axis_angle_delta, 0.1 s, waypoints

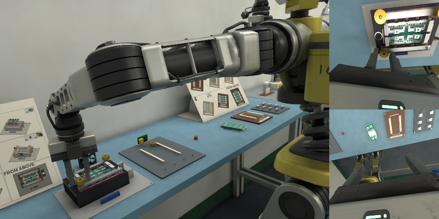R 298 -286 362, 0 0 -100, 0 -100 0, 110. L 370 515 81, 0 0 -100, -33 -94 0, 31. Base. Camera -232 709 428, 73 -62 -28, -66 -75 -7

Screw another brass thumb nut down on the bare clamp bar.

right position: 0.0 0.0 0.0
left position: 0.0 0.0 0.0; rotation: 0.17 0.04 0.99 0.4
base: 0.0 0.0 0.0
